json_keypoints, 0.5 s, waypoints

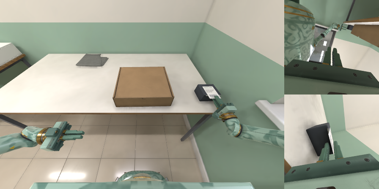R 546 -487 75, 100 1 0, 0 2 100, 16. L 294 271 139, 2 -100 1, 100 2 -4, 6. Base. Head 0 49. Camera 154 0 566, 66 0 -75, 0 -100 0
{"right": {"points": [425.8, -489.0, 75.3, 545.8, -487.5, 57.4, 545.8, -486.9, 93.3]}, "left": {"points": [290.7, 390.7, 137.2, 306.8, 271.1, 138.0, 280.4, 270.5, 139.1]}, "base": [0.0, 0.0, 0.000], "head": [-0.001, 0.851]}

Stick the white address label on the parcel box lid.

{"right": {"points": [432.8, -488.9, 74.7, 552.8, -487.3, 60.2, 552.8, -486.9, 89.1]}, "left": {"points": [290.7, 391.0, 137.1, 307.8, 271.4, 137.9, 279.6, 270.7, 139.0]}, "base": [0.1, 0.0, 0.000]}
